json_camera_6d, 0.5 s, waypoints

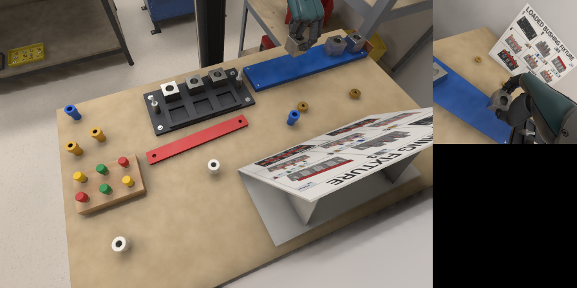R 223 -285 606, 0 46 89, 45 79 -41, 38, tips 15 21 124, 24 74 125, 6 74 125, -9 40 58, -21 41 52. Base. Camera 1386, 0 -46 -89
{"arm": {"position": [0.223, -0.285, 0.606], "rotation": [0.894, -0.396, 0.209, 0.448, 0.792, -0.414], "gripper": 0.038, "thumb": [0.015, 0.021, 0.124], "index": [0.024, 0.074, 0.125], "middle": [0.006, 0.074, 0.125], "ring": [-0.009, 0.040, 0.058], "little": [-0.021, 0.041, 0.052]}, "base": [0.000, 0.000, 0.000]}

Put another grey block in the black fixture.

{"arm": {"position": [0.111, -0.234, 0.579], "rotation": [0.906, -0.373, 0.199, 0.423, 0.803, -0.420], "gripper": 0.023, "thumb": [0.019, 0.056, 0.112], "index": [0.022, 0.056, 0.121], "middle": [0.006, 0.056, 0.119], "ring": [-0.011, 0.043, 0.056], "little": [-0.021, 0.041, 0.051]}, "base": [0.000, 0.000, 0.000]}
